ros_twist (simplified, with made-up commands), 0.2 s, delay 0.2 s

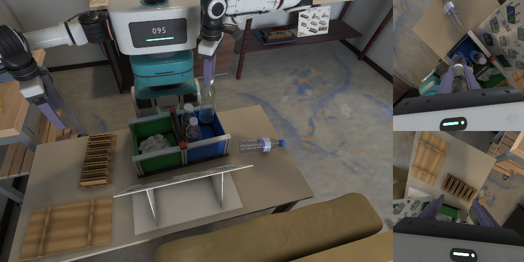R 367 -371 1082, 0 0 -100, -95 -30 0, 90. L 297 157 1100, 0 0 -100, 85 -52 0, 32. Base. Camera 928 -20 1616, -61 13 -79, 19 98 1

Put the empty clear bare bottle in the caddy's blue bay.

right_twist: {linear: {x: 0.000, y: 0.000, z: 0.000}, angular: {x: 0.00, y: 0.00, z: 0.00}}
right_gripper: {position: 0.090}
left_twist: {linear: {x: -0.004, y: -0.003, z: -0.153}, angular: {x: 0.00, y: 0.00, z: 0.00}}
left_gripper: {position: 0.026}
cmd_vel: {linear: {x: 0.000, y: 0.000}, angular: {z: 0.00}}
